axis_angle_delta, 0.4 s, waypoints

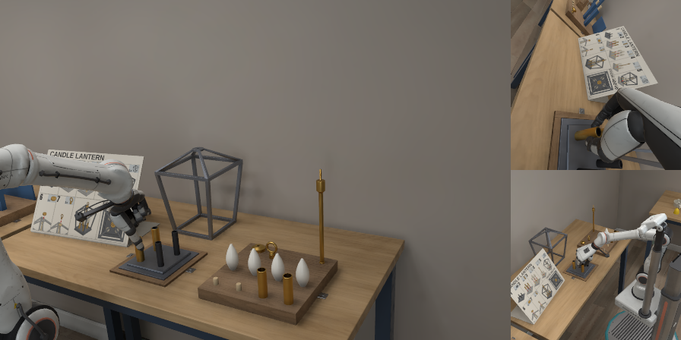R 482 202 53, 31 -9 -95, 38 93 4, 7, tips 22 46 176, 23 85 178, 9 64 89, -15 61 79, -31 60 72. Base. Camera -231 -965 680, 69 65 -31, 67 -74 -6

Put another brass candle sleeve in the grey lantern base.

position: 0.8 -5.1 4.3; rotation: 0.03 0.09 -1.00 5.8; gripper: 1.0; thumb: 0.0 -0.3 0.0; index: 0.0 0.2 0.0; middle: 0.0 0.0 0.0; ring: 0.0 0.1 0.0; little: 0.1 -0.1 0.0
base: 0.0 0.0 0.0
